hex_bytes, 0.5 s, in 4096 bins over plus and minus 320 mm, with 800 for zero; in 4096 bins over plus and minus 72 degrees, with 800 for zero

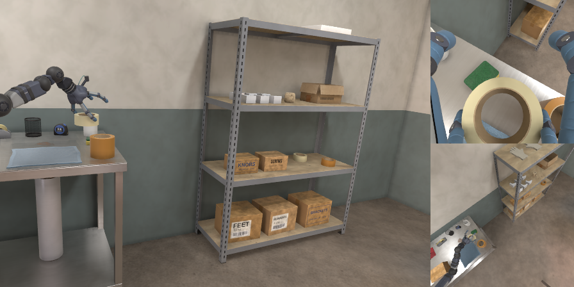R -596 259 1612, 40 64 65, 36 54 -76, 145, tips 0 -79 147, 79 0 147, 3 82 145, -82 -3 146. Base. Camera 1326, 2 24 97, 100 -7 0

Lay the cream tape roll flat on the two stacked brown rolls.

9AAA007C777288489F2268008008008008008007E87E7800813810801800800800
